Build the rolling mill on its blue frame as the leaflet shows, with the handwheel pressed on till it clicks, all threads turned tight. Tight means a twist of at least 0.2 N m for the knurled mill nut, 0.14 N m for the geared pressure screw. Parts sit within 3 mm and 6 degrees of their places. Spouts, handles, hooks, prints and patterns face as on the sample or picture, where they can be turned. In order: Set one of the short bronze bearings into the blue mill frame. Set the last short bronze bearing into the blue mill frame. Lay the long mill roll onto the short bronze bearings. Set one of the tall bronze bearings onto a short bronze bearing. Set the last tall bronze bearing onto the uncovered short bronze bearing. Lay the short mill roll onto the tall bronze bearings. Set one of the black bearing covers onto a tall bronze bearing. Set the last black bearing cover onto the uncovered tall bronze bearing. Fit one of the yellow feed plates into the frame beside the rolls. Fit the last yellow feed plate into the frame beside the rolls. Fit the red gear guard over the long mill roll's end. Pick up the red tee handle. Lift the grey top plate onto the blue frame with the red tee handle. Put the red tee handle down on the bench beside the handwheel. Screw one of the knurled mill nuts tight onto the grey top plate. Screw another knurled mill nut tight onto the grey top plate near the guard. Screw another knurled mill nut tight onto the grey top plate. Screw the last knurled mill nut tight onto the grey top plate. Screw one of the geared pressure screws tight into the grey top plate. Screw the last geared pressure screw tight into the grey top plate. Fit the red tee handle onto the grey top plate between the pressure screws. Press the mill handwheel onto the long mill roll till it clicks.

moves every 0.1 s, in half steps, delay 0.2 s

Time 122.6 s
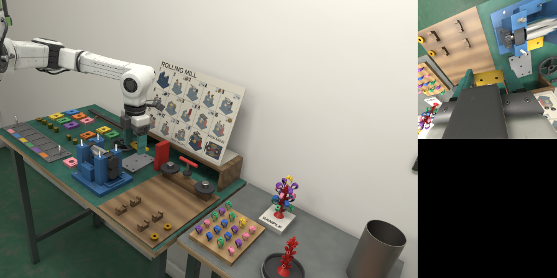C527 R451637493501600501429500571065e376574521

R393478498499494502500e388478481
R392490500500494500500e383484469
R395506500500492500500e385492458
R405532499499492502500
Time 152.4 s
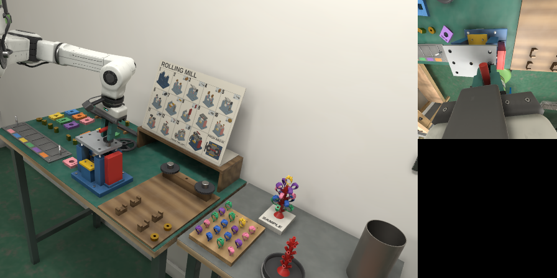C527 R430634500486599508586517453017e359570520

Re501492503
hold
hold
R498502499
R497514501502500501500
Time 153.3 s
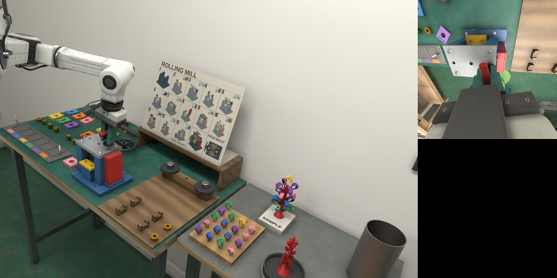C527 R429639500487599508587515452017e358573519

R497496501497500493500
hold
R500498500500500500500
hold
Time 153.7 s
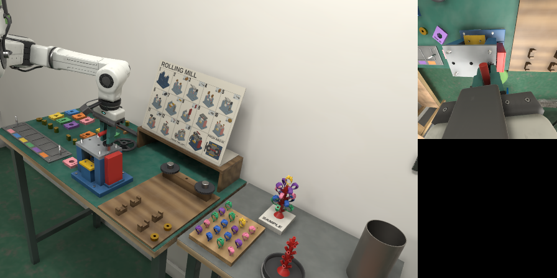C527 R429638500491599506587510452016e354574518

R500494500
R500480500
R501464503
R499462521500498500500
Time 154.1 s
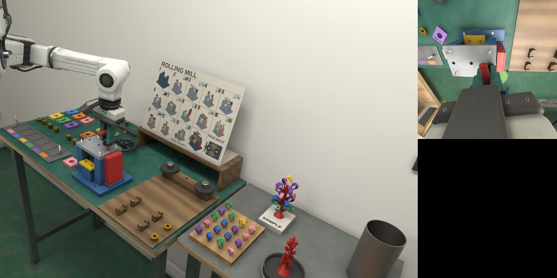C527 R429637500491599505587510452016e354573518

R497476543
R498494573500498500500e478486498
R499508595500496500500e480490498
R500516605500496500500e487496499
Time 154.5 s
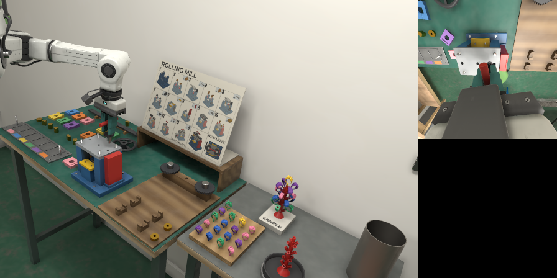C527 R429632510491599505588510453016e352569518

R498522607500496500500e496504500
R498528607502496501500e502506501
R500532605503496499500e511508502
R500536600503496499500e520512502
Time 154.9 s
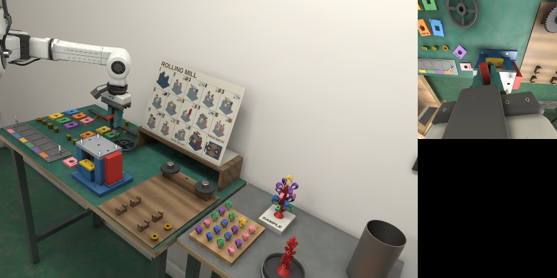C527 R428636529491600504589510456016e352569518

R500538600502496501500e528514503
R499544598500496500500e533516504
R500552593501496498500e540522503
R500560584503496499500e547530500
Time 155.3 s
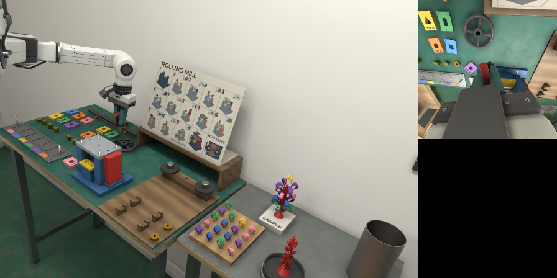C527 R428644551491599504590510458016e357572519

R501564571502496501500e550530498
R501558545e540528496
R499546521e522522495
R501526505e508512495
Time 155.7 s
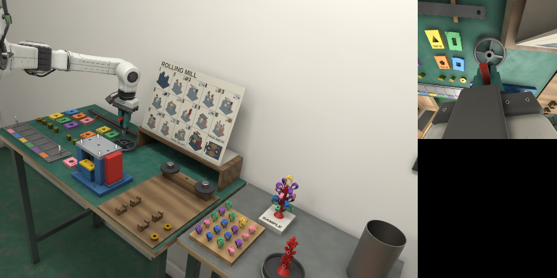C527 R428658569491599504592510461016e369579519

Re501502498
hold
hold
R501498498499498497500
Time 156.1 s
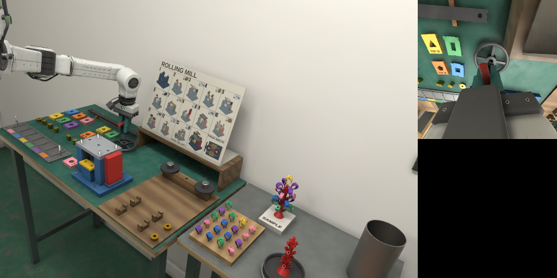C527 R428662570491599504592510461016e370581519

hold
R500498500498500499500
hold
hold
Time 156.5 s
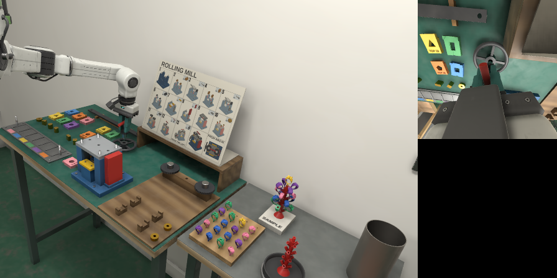C527 R428662569492600504592509462016e370581519

R499508495
R498516492
R499518495
R499514497
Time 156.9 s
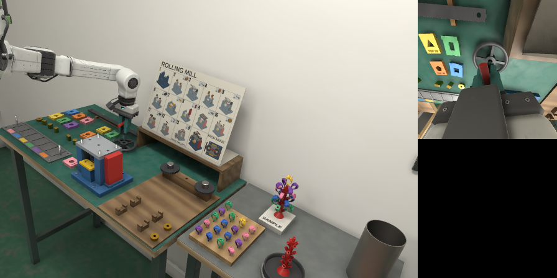C527 R428664569492600503592509462016e370582518

R500514500
R500512500
R500506500501500498500
hold
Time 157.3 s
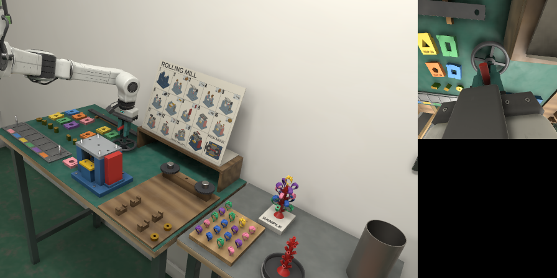C527 R428667569492600503592509462016e370583518

hold
hold
R500502500
R500506500500500500510
hold
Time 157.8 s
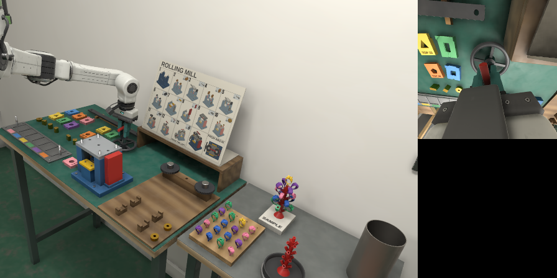C527 R428667568493600504592508462016e370584517

hold
hold
hold
hold
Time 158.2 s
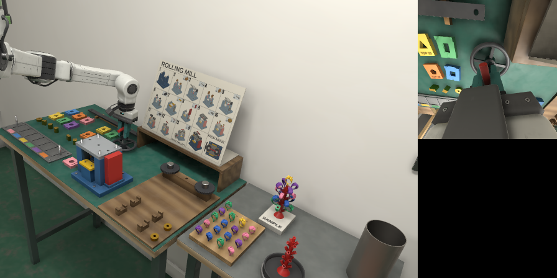C527 R428668569493600504592508462021e370585517

R498496499
R501482498
R503464499e493476508
R504452498
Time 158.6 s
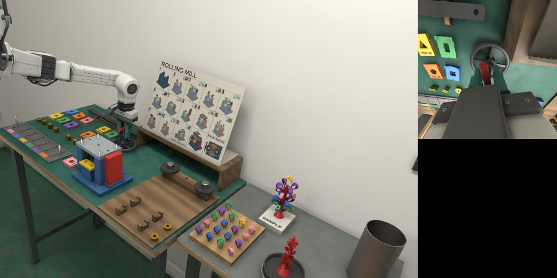C527 R428667568492600504592508462026e370584517

R503448495
R507446488498496499500
R516448474498492499500
R530458443500486500500
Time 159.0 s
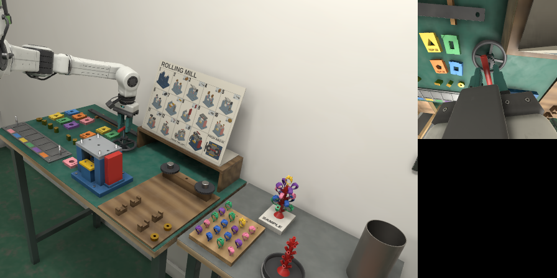C527 R428659568493600504592508462026e368579519

R542472415501482498511e490490501
R547484402499480497500e496498500
R550494399499478497500e505508499
R551500397499478497500e515516498
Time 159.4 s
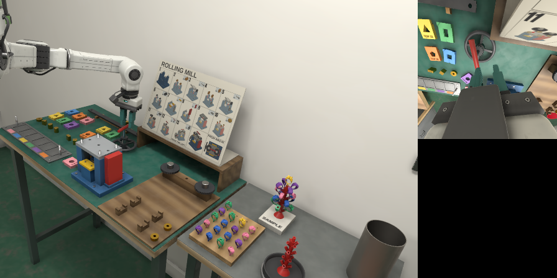C527 R436649554494600503596507472026e365576519

R551504397499480497500e523518497
R551506397499480497500e530520497
R552508398499478497500e537522497
R550510399499478497500
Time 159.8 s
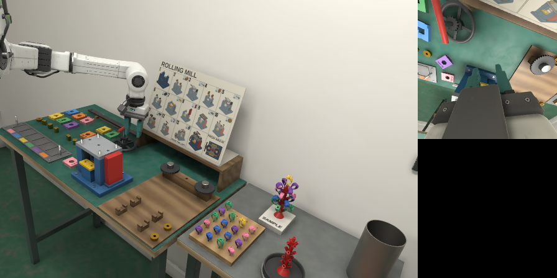C527 R446650532495600502599505487037e369579519

R550512399499480497500
R550512399501480498500
R551512400498478499500e560526490
R551514400498478499500e562526486
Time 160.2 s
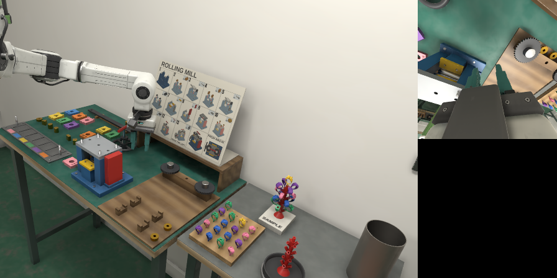C527 R456652513496600502600504501037e376584518

R550516399499480497500e565528481
R551518397499480497500e567532475
R551518400499478497500e569532472
R550520402499478497500e569532467
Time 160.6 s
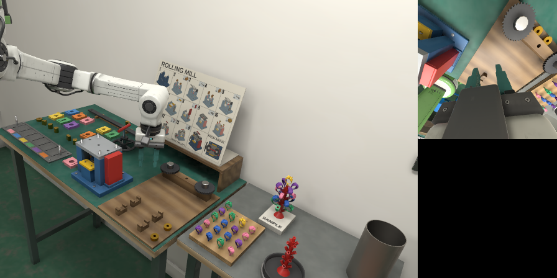C527 R467655492497600501599503517037e389590515

R548522401499480497500e570534461
R548524401499480497500e571532456
R548524401499478497500e570530451
R548528405499480497500e567530447
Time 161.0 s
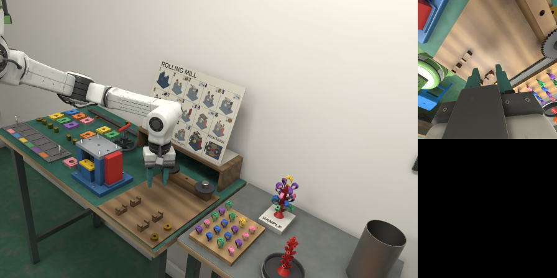C527 R478659470498600501595501532037e405597507

R543532414499482497500e560528447
R530534439499486497500
R515532467501492498500
R507520488500496500500
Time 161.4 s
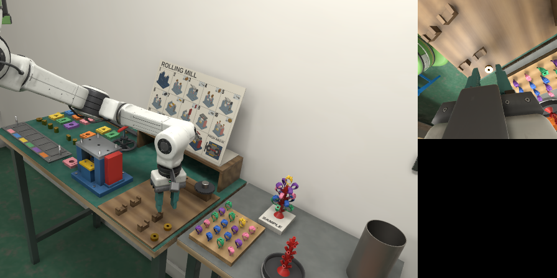C527 R488666448500600500588500547037e421605494

hold
hold
hold
hold
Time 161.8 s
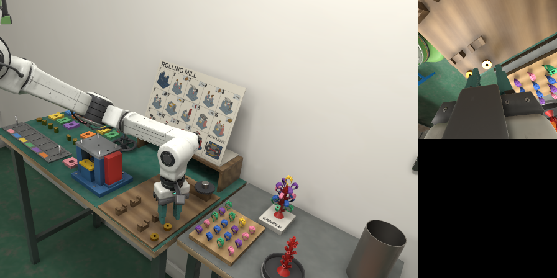C527 R490670446500600500587500550037e422606493

R497520501
R497542501
R497548501
R499540502e495510492
R499524502
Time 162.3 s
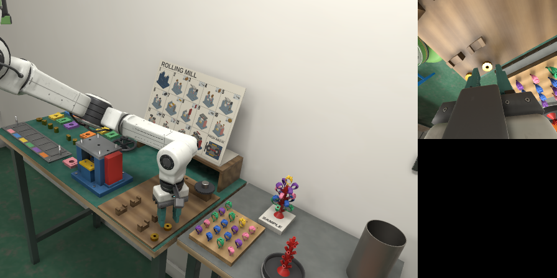C527 R490676446500600500587500549037e421609491

hold
hold
R500498500500500500462
hold
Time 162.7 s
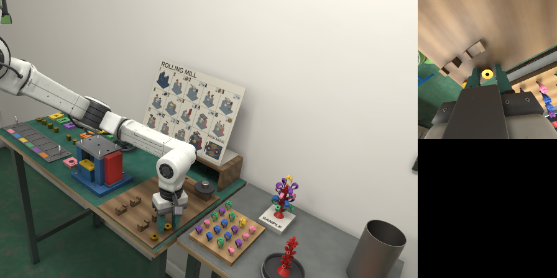C527 R489680446500600500587500549037e420609490

hold
hold
hold
hold
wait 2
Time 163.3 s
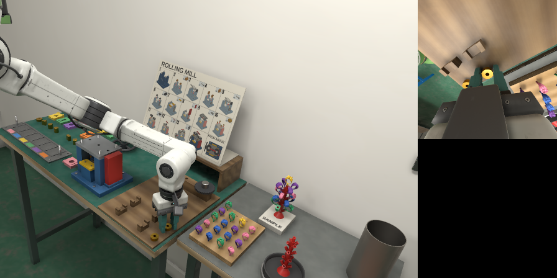C527 R490680446500600500587500549024e420609490

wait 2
R497476501
R492452505
R469436524500494500500
R442434542500488500500e442482549
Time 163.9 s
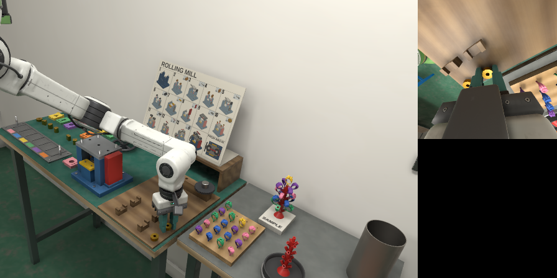C527 R489678446500600500587500549023e420609491

R426438553500486500500e425482555
R421444557500486500500e416484550
R418448558499484502500e412484545
R417450560499484502500e409482538
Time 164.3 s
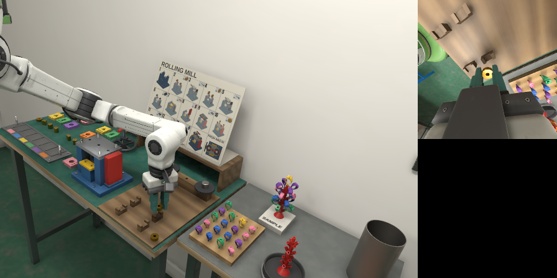C527 R479665454501600500583499555023e410605500

R414452560501486503500e405480534
R414452560502486501500e402478527
R416454561500486500500e398476522
R415456563499484502500e396474517
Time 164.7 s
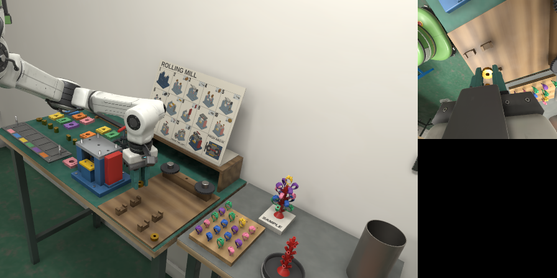C527 R461654466501600500577500564023e390602508

R413458562499484502500e394472508
R413460562499486502500e392470500
R413466562500486500500e394470490
R420474559502486501500e399472485
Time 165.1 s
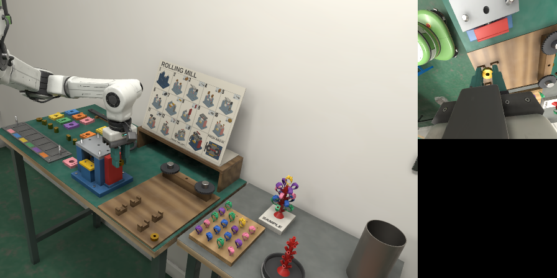C527 R443645480501600500569500572023e367596512

R439490543501490503500
R463506527499494502500
R483510513
hold
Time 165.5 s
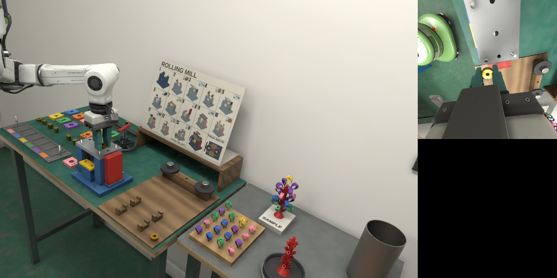C527 R427639492500600500562500578023e346591509

hold
hold
hold
R500508500
R501516503
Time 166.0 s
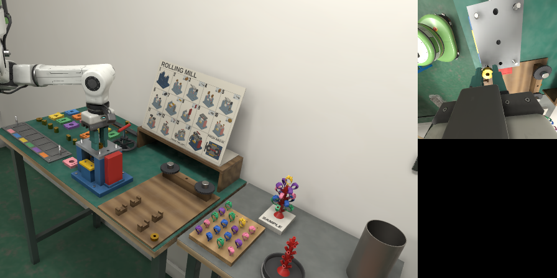C527 R424641493500600500561500579023e343591508

R501520503
R500516500
hold
R498510499502500501500
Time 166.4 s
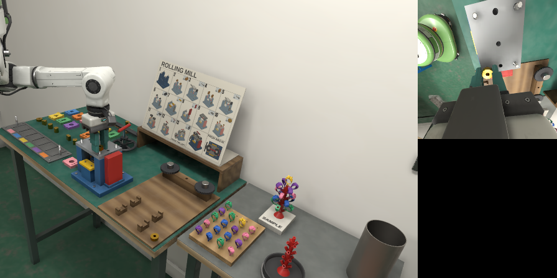C527 R425643494500600500561500579023e343593507

hold
hold
hold
hold
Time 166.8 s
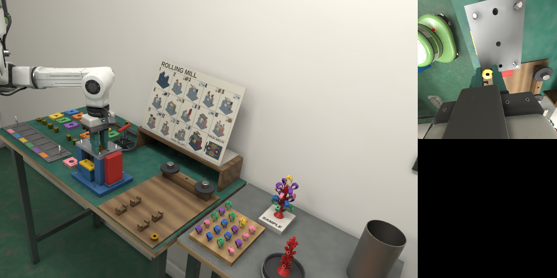C527 R425643494500600500561499579023e343593507

R501508498
R499506497
R498506499
R497504498
hold
R500504500
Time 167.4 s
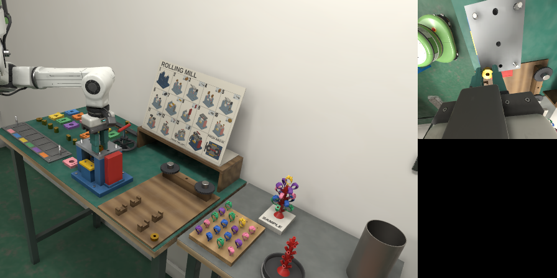C527 R425643494500600501561499579023e343593507

R499504502
R501504503
R502504501
R503504502
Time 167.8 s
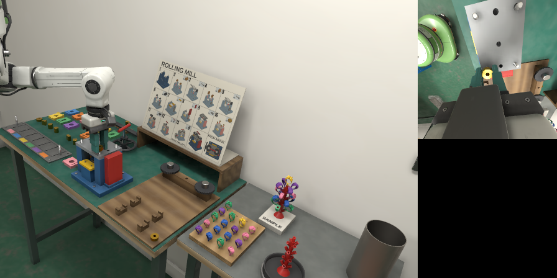C527 R424643494500600500561500579023e343593507

R504504500
R504506498
hold
R503504495
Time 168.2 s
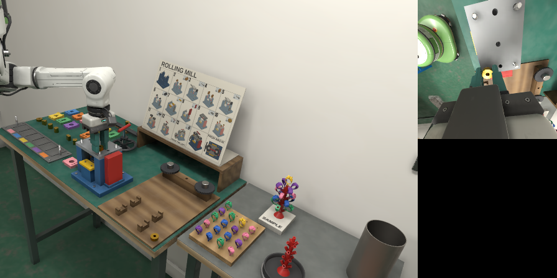C527 R425643494499600500561500579023e344593507

R501504494
R499504495
hold
R501502498
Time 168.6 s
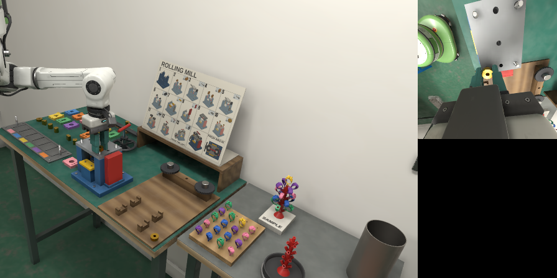C527 R425644493500600501561500579023e344593507

hold
R501504498
R500506500
hold
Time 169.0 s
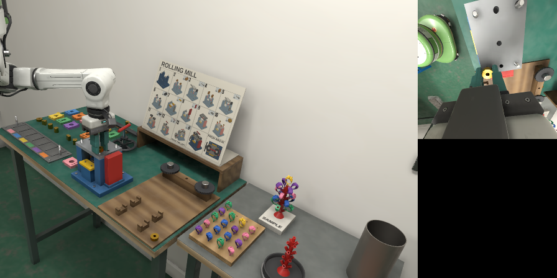C527 R425644493500600501561500579023e344593507

R500504500501500503500
R500504500
R500506500
R500504500
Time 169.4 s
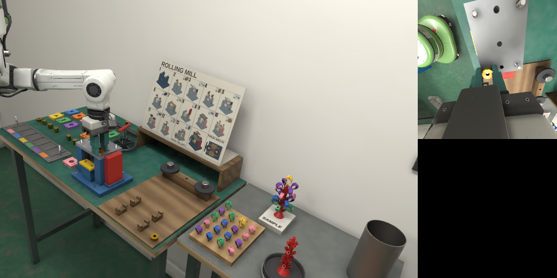C527 R425646493498600501561500579023e344594507

R500506500
R500508500502500501500
hold
R498506499501500503500
hold
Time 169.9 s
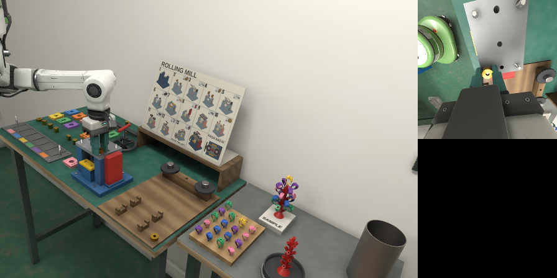C527 R425646493498600501561500579023e345594507

R498504499499500502500
R500500500500500500500
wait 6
R500502500500508500500
R500502500499546502500
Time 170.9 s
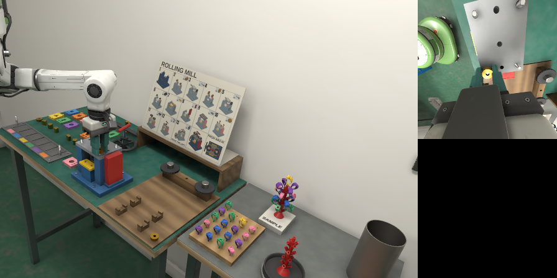C527 R425646493498600502561500579023e345594507

R500502500499588502500e503456523
R500502500496610502500
R500502500498614503500
R500502500498614503500e511446525
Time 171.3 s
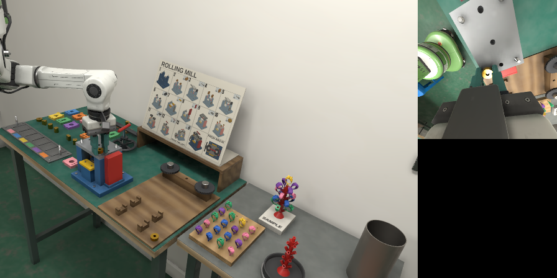C527 R425646493498600502589501546023e345586510

R500502500498614503500
R500502500497614505500
R500502500497614505500e523448521
R500502500500614504500
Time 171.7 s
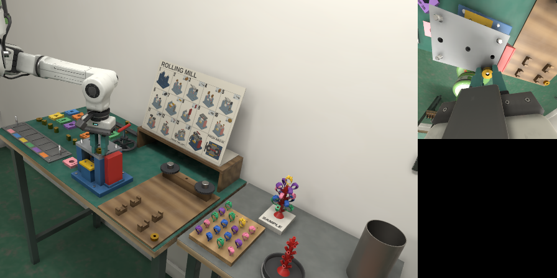C527 R425646493499600502597501475023e346578514

R500502500499614502500
R500502500499612502500e510488503
R500502500498612503500
R500502500498614503500e505494503
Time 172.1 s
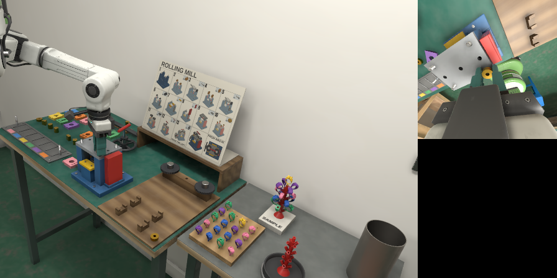C527 R425646493498600501546502411023e349568517

R500502500498614503500e502502501
R500502500497614501500e499506497
R501502498496614502500e500502500
R501502498496612502500e501508498
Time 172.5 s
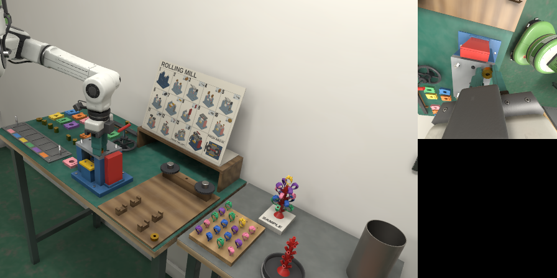C527 R425646493498600502465501406023e350567518

R501500498496612502500e500502500
R500500500496614502500e498504499
R500500500498614503500e502500501
R500500500498612503500e507490504
